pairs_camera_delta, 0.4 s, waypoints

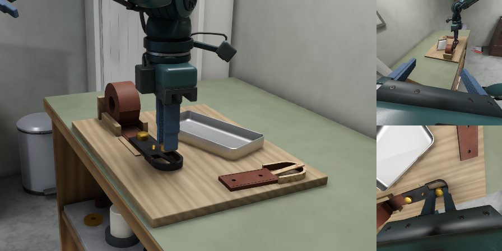R -31 20 711, -3 94 34, 37 33 -87, 20. L -327 -272 1013, 78 52 -36, -63 58 -52, 110. Base. Camera 329, 4 -94 -35

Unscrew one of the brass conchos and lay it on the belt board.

R: position x=+21 y=+15 z=-37 rotation rx=-0.4 ry=+15.0 rz=+5.8 grip=-10 | L: position x=+0 y=+0 z=+0 | base forward=+0 left=+0 turn_left=+0.0
